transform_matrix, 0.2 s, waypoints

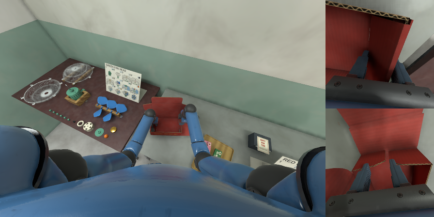R 512 -122 83, 10 13 -99, -99 -5 -10, 45. L 487 116 35, 11 0 -99, -3 100 -1, 50. Base. Camera 96 6 911, 54 4 -84, 7 -100 0
right matrix: 0.060 -0.994 0.097 0.512 -0.991 -0.047 0.127 -0.122 -0.122 -0.103 -0.987 0.083; gripper: 0.045
left matrix: -0.994 -0.026 0.107 0.487 -0.026 1.000 -0.003 0.116 -0.106 -0.006 -0.994 0.035; gripper: 0.050
base: 0.000 0.000 0.000

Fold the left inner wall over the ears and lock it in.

right matrix: 0.053 -0.996 0.073 0.510 -0.991 -0.044 0.123 -0.124 -0.119 -0.079 -0.990 0.072
left matrix: -0.995 -0.026 0.098 0.492 -0.026 1.000 -0.004 0.123 -0.098 -0.007 -0.995 0.022; gripper: 0.010
